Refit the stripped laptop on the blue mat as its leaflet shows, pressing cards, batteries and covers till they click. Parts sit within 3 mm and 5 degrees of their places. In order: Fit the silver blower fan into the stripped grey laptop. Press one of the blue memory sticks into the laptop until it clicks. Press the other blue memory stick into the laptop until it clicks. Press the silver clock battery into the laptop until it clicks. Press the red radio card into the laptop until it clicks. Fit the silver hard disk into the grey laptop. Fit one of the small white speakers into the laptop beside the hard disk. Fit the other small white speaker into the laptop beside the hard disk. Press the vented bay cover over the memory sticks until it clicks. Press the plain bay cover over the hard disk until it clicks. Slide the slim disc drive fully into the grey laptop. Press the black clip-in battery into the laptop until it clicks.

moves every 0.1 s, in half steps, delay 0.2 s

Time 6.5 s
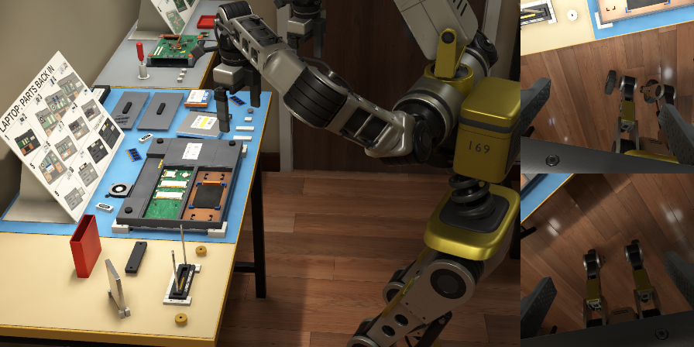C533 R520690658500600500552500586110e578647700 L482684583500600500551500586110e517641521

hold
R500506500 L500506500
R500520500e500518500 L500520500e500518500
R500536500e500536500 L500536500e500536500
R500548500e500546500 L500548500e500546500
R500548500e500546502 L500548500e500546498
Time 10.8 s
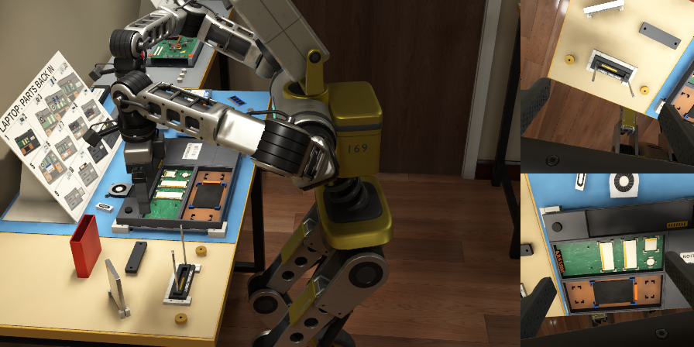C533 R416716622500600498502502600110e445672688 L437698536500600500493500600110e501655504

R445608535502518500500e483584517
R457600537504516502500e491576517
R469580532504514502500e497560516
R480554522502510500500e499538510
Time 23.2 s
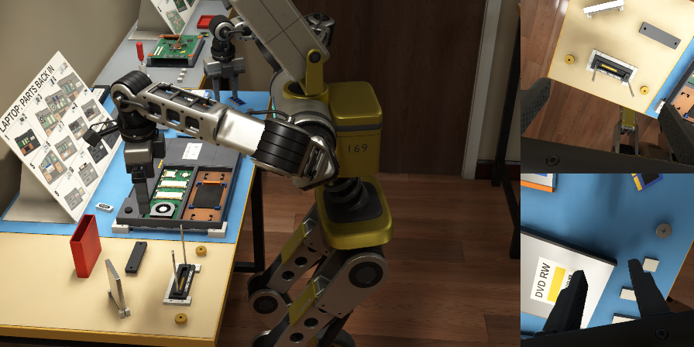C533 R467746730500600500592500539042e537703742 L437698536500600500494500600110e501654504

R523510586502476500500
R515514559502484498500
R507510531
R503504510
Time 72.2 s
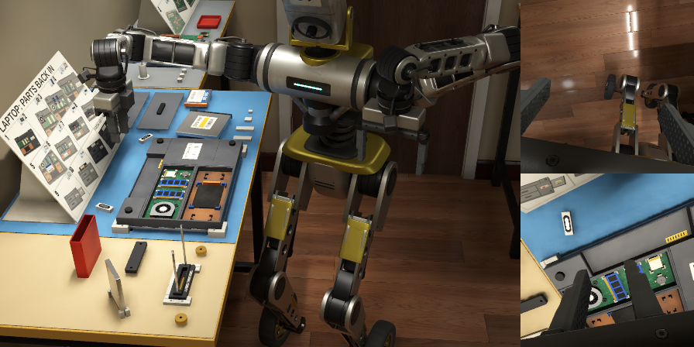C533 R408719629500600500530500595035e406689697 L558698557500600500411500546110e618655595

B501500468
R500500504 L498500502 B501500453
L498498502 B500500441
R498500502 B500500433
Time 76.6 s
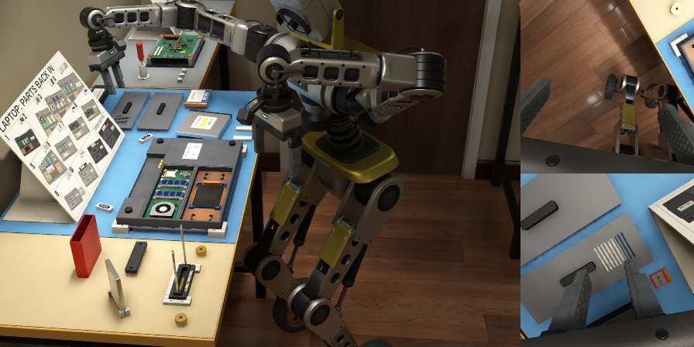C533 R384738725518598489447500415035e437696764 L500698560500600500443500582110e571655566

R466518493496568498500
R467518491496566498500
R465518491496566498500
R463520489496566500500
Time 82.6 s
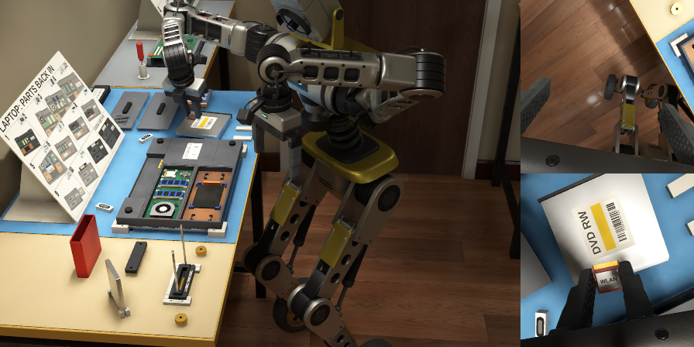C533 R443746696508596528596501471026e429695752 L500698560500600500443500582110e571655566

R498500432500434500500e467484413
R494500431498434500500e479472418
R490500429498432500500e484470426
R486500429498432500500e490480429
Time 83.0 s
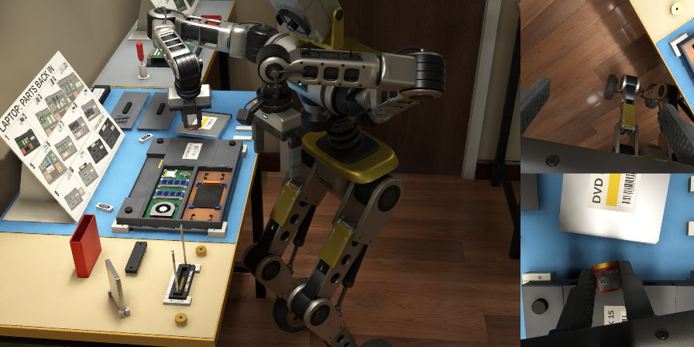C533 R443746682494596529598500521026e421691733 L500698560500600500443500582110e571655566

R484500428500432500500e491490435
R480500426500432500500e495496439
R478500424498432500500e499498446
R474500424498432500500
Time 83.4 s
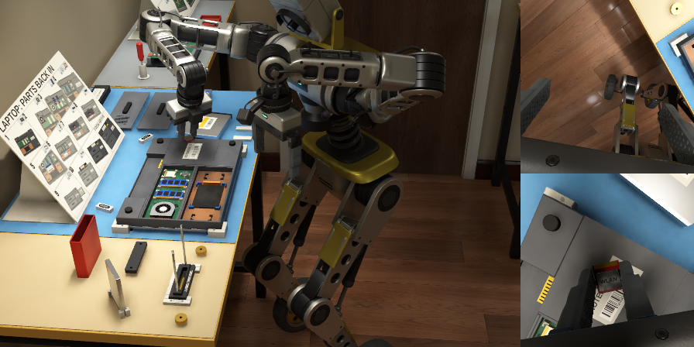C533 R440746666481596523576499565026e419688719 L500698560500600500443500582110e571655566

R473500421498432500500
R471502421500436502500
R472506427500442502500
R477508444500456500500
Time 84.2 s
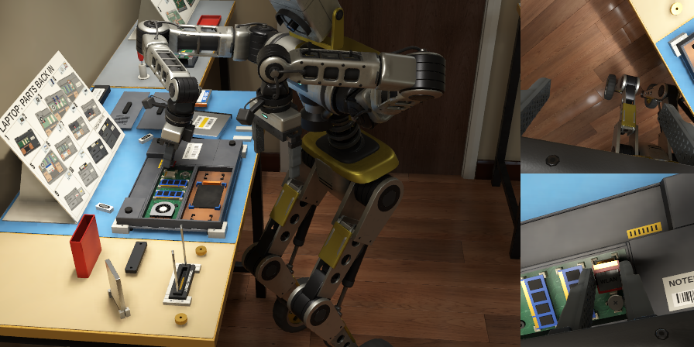C533 R430747640471596504513500599026e420689705 L500698560500600500443500582110e571655566

hold
R500508502
R500516502
R500522502
R500520500
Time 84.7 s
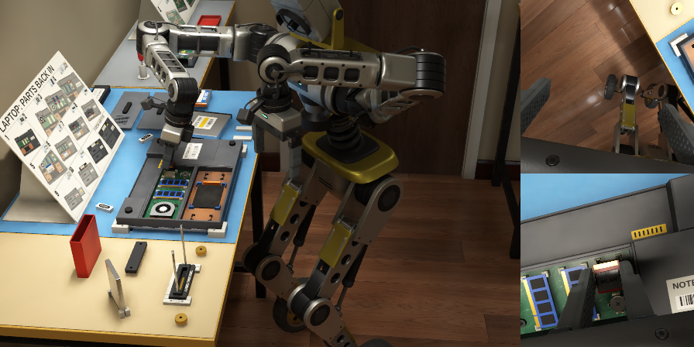C533 R430749641471596503512500599026e419690705 L500698560500600500443500582110e571655566

R500518500
R500514500
R500512500
R500510500
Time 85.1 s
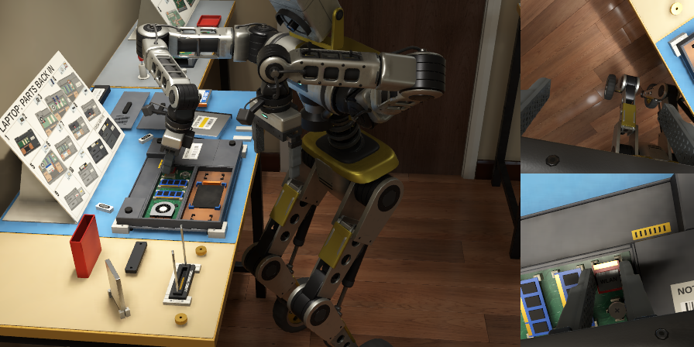C533 R430753641471596504513500599026e419692705 L500698560500600500443500582110e571655566

R500510500
R500512500
R500514500
R500516500
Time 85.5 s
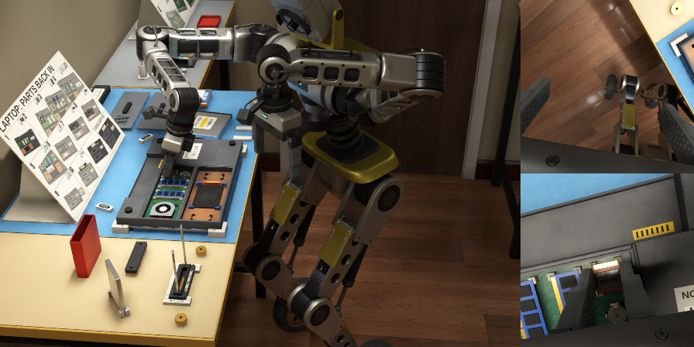C533 R430754641471596503513500599026e419693705 L500698560500600500443500582110e571655566

R500518500
R500520500
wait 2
R500510500
R500500500500498498510
R500498500500498498505
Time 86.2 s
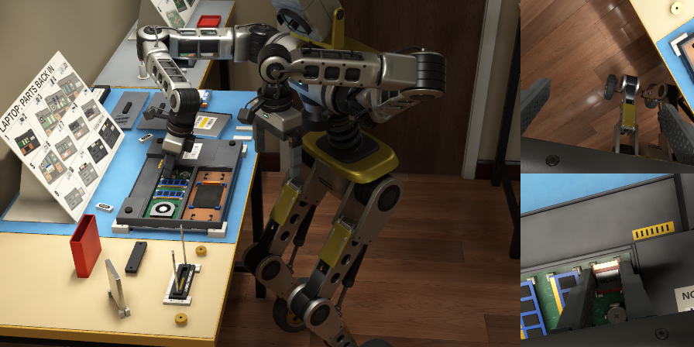C533 R430755641470595503513500599026e419693705 L500698560500600500443500582110e571655566

R500498500500500500500
hold
hold
hold
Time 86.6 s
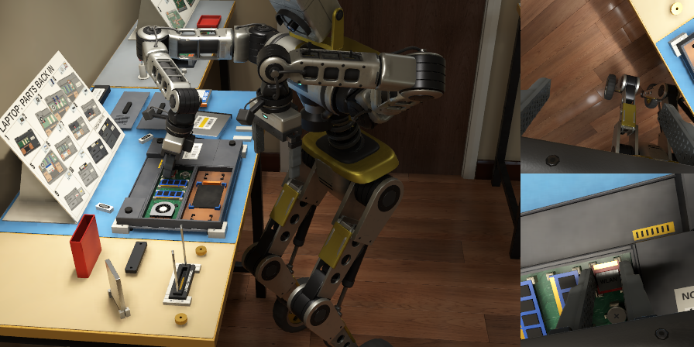C533 R430755641471596503512500599027e419693705 L500698560500600500443500582110e571655566

hold
hold
R500480502
R499462512500500498540
R496458550500500496540
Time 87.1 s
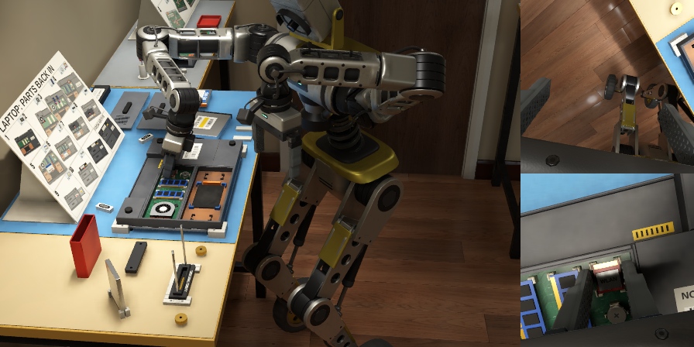C533 R430754641471596504512500599031e419692705 L500698560500600500443500582110e571655566

R490470592500500496540e500482596
R486484617499500494540
R487492629499500490537
R491498634499500490500
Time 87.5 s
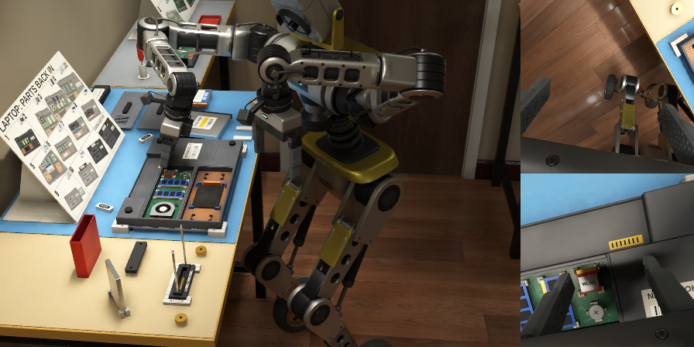C533 R429746654473596503512500599087e420689724 L500698560500600500443500582110e571655566

R493500636501498490500
R497500636501498488500
R499500634501500488500
R505500635499500488500
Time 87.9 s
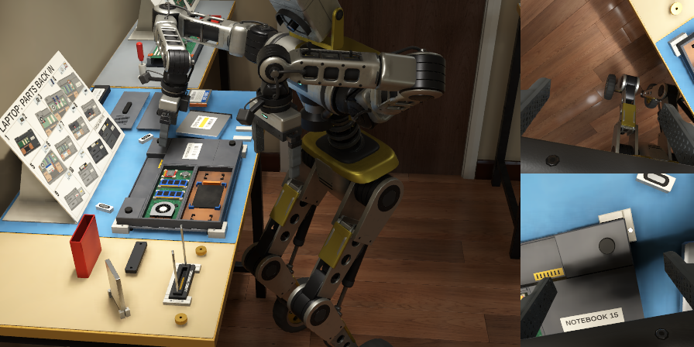C533 R427746682480598502511501599110e431695757 L500698560500600500443500582110e571655566

R511500635501500488500
R519500636501500488500e639544590
R523500632501500490500e643548570
R533500629499500490500e650534553
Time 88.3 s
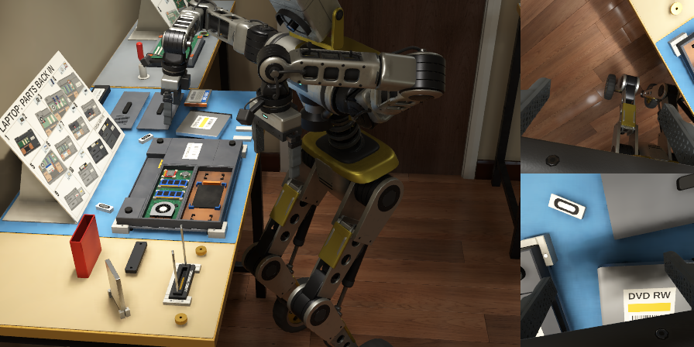C533 R428746710489599501511500599110e458703781 L500698560500600500443500582110e571655566

R539500628501500488500e651498539
R546500622501498490500e649472521
R545498610503498492500e630476507
R539498584502500494500
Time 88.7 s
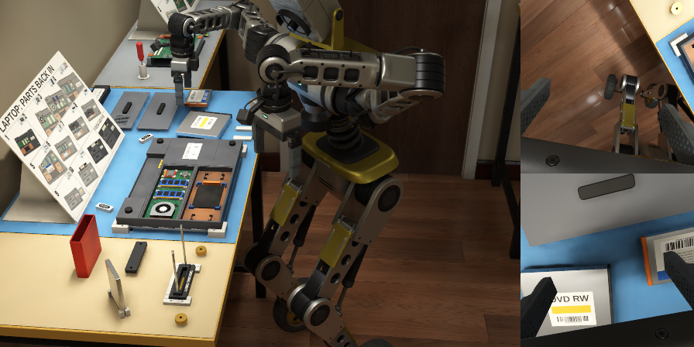C533 R436745737496600499511501599110e490705789 L500698560500600500443500582110e571655566

R530500555
R514500527
R505500510
R500500502
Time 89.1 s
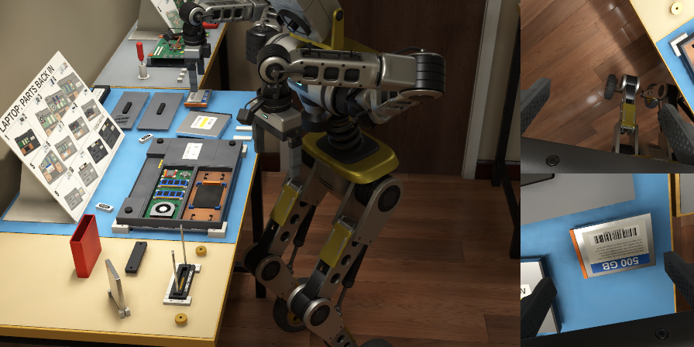C533 R443745753499600500510500599110e505704788 L500698560500600500443500582110e571655566

hold
hold
hold
R496516502
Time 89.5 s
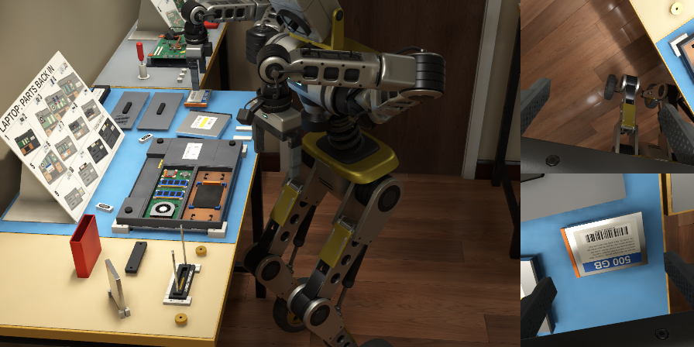C533 R443745753499600500510500599110e505704788 L500698560500600500443500582110e571655566

R492532501
R490542501500502500500
R490542501e494510499
R494540501
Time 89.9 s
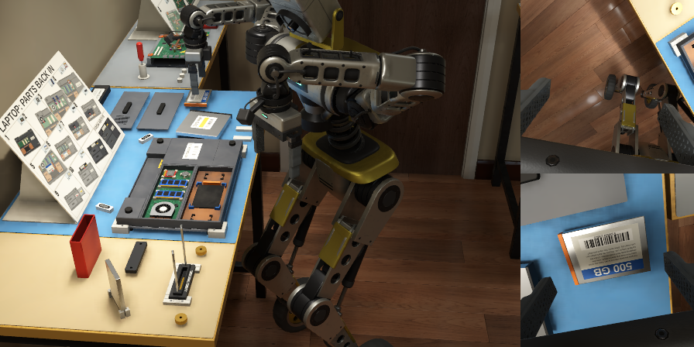C533 R442751754500600500511500599110e505704788 L500698560500600500443500582110e571655566

R498534502
R500524502
R500514500
hold
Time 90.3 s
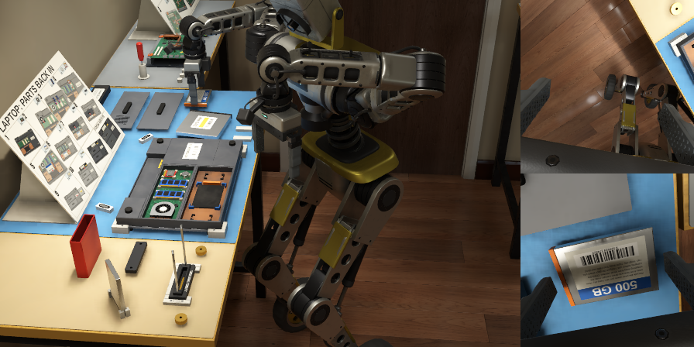C533 R441758754500600500511500599110e505705788 L500698560500600500443500582110e571655566

R500502500
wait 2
R500500500498500500460
R500500500500500500460
R500500500500500500460
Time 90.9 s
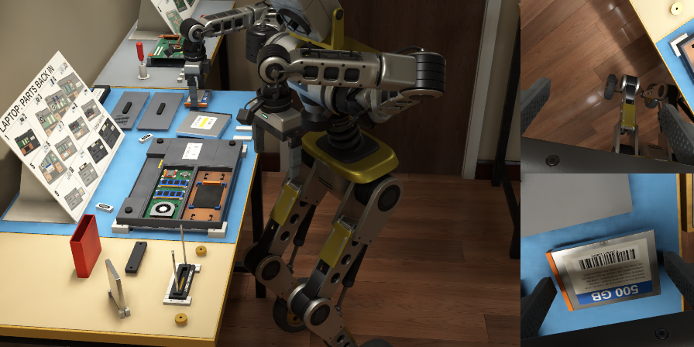C533 R441759754500600500511500599110e505705788 L500698560500600500443500582110e571655566

R500500500500500500490
R500500500500500500490
R500500500500500500490
hold
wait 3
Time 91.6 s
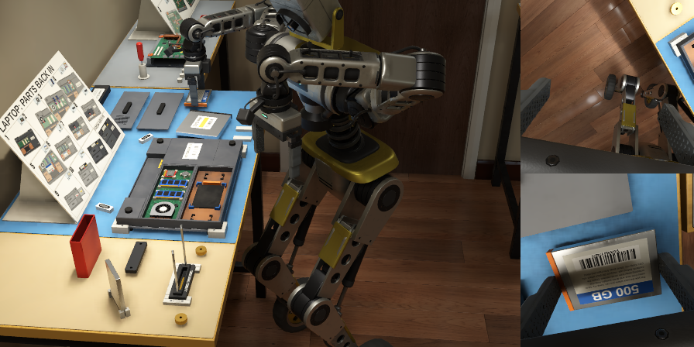C533 R441759754500600500511500599099e505705788 L500698560500600500443500582110e571655566

R498480496500502500500
R497460490500504500500
R489444467500516500500e459496505
R479438440500532500500e427480506
R475450418500544498500e405466504 Le500496502
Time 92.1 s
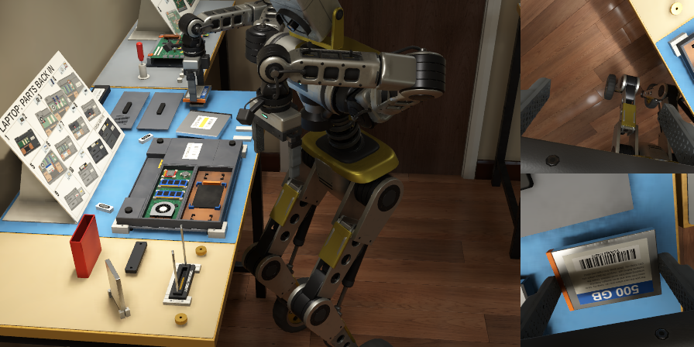C533 R440752751499600500517500599099e501704789 L500698560500600500443500582110e571655566

R477472410500550498500
R484490408500552500500
R487496411498554502500
R493500413498554500500
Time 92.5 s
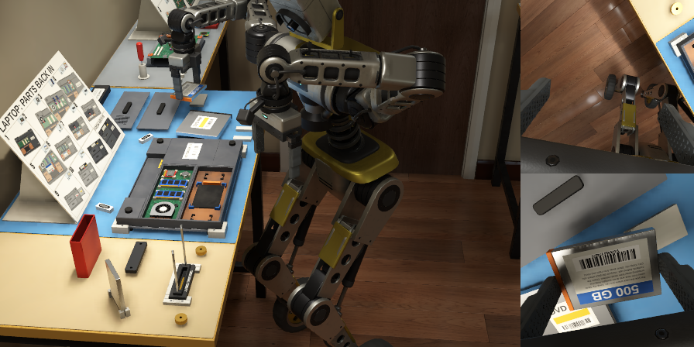C533 R435745733500600501549499587099e480699788 L500698560500600500443500582110e571654566

R497500417498554500500
R501500420500554500500
R503498422500554500500
R507500422498554500500
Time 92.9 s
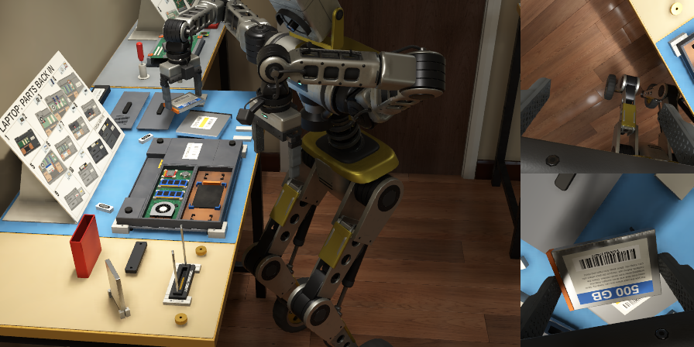C533 R434745715500600500579500561099e460698782 L500698560500600500443500582110e571654566

R508500424498554502500
R512500427500554500500
R514498427500554500500
R514498429500554500500e435498432 Le498500500
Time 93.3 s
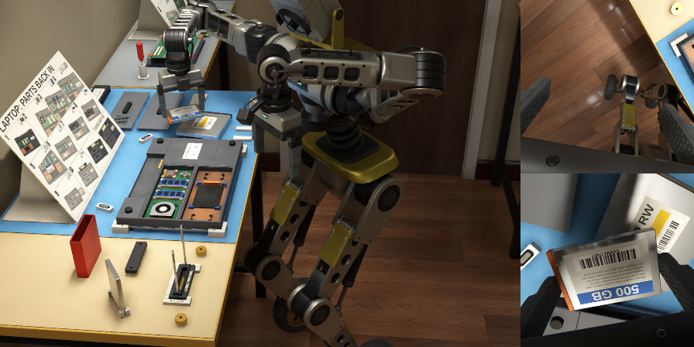C533 R436745699500600500596500527099e443699770 L500698560500600500443500582110e571654566

R516500429498554500500
R518500429498554500500
R518500429500554500500
R520498429500554500500
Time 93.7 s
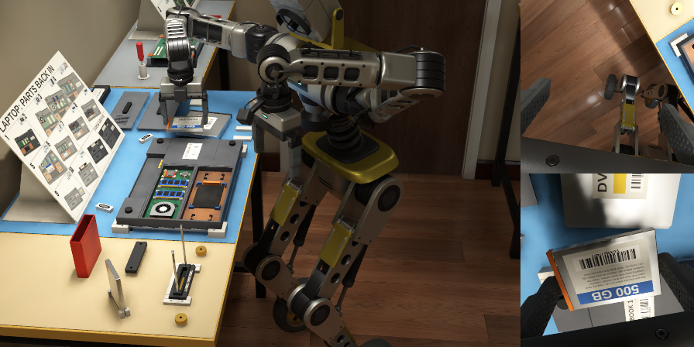C533 R440745683500600500599500487099e430699754 L500698560500600500443500582110e571654566

R522498430500554500500
R522500430500554500500
R520500429498554500500e477492420
R522500428498554500500e483488418
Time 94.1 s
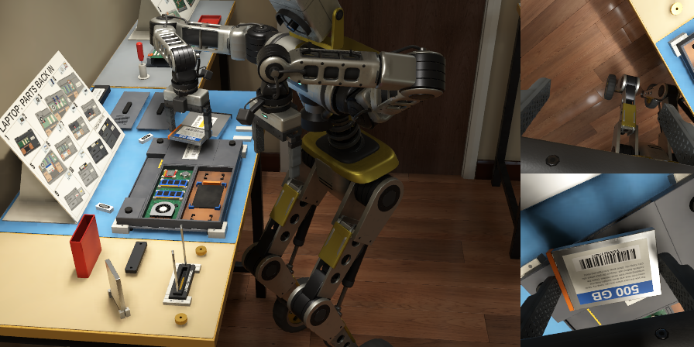C533 R444745668500600501587500450099e421699736 L500698560500600500443500582110e571654566

R524498428500554500500
R524500426500552500500
R522498424498552502500
R523500422498554500500
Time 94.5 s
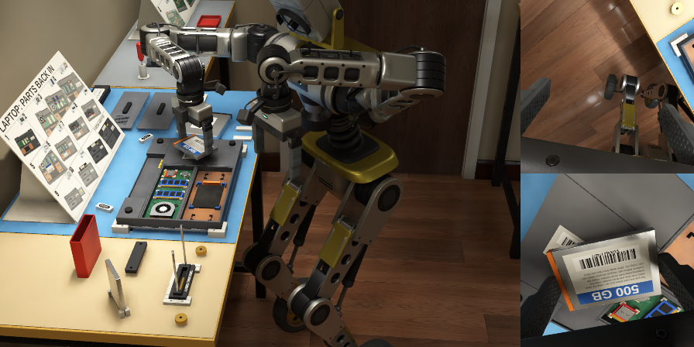C533 R449745653500600500561500421099e418697718 L500698560500600500443500582110e571654566

R523500420500554500500
R523500416500554500500
R522500411500552500500
R520504411498550500500
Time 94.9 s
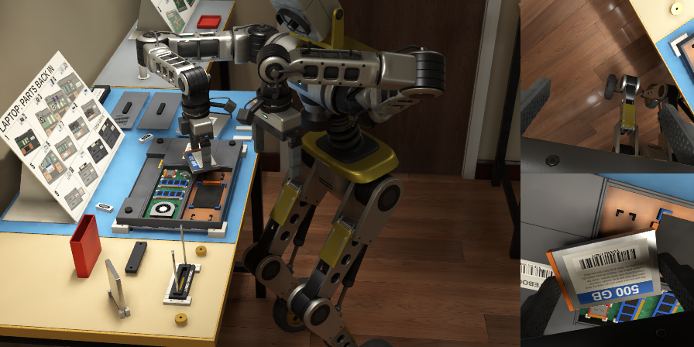C533 R454745635500600501525500403099e420696699 L500698560500600500443500582110e571654566

R517508415498544500500
R512514433498534500500
R508516454500522500500
R502512478500512500500
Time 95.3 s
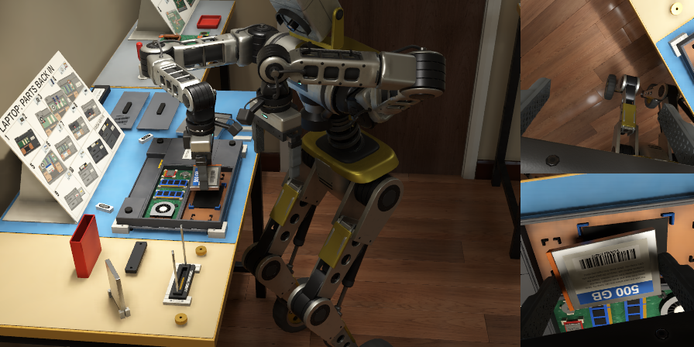C533 R457746618500600500494500400099e425697683 L500698560500600500443500582110e571654566

hold
R500500500
hold
R500500500
R500508500496498502500
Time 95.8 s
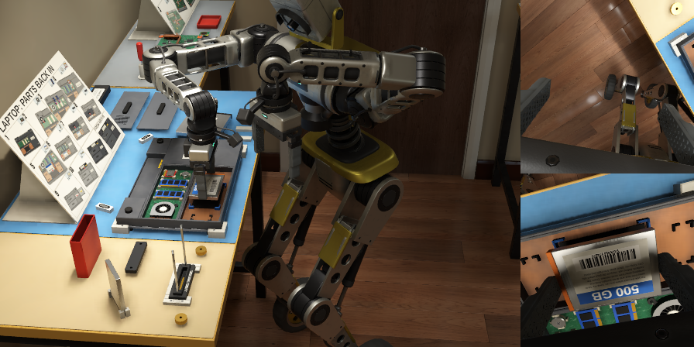C533 R458748615500600500488500401099e427697680 L500698560500600500443500582110e571654566

R500516500492498501500
R500518500492500501500
R498514500
R500510500500500500500
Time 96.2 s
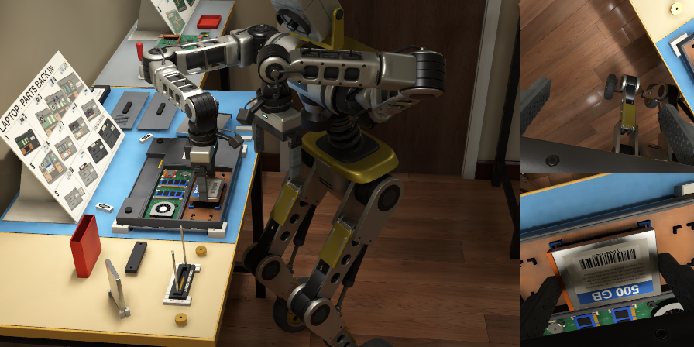C533 R457751615499600496489496401099e426699682 L500698560500600500443500582110e571654566

R500508500
R500506500
R500504502
R500506502502500500500
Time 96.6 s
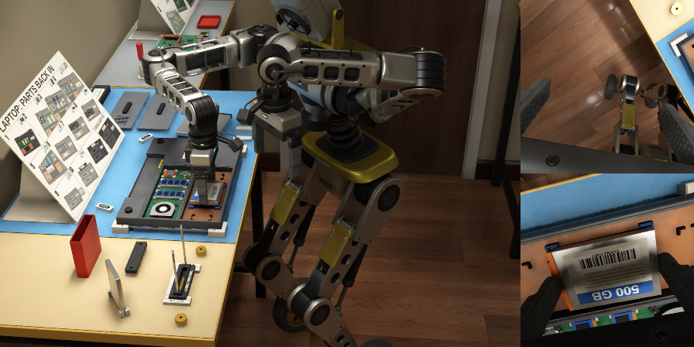C533 R458753615499600496489496401099e426700682 L500698560500600500443500582110e571654566

R500506500506500499500
R500506500506500499500
R500506500504500500500
hold
